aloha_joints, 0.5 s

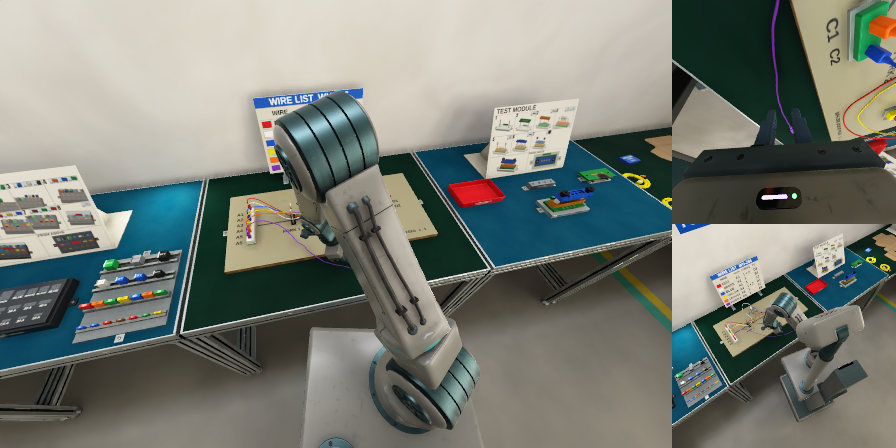R joints -47 34 -17 126 -25 34 -28, 408 118 932, 5 -42 -91, 99 -11 11, 22. Torso joints 600. Base. Camera -1 152 1605, 62 2 -78, 3 -100 0
[-0.816, 0.596, -0.294, 2.206, -0.428, 0.592, -0.494, 0.20, 0.600, 0.000, 0.000, 0.000]

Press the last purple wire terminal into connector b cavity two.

[-0.976, 0.751, -0.507, 2.305, -0.725, 0.532, -0.465, 0.20, 0.600, 0.000, 0.000, 0.000]
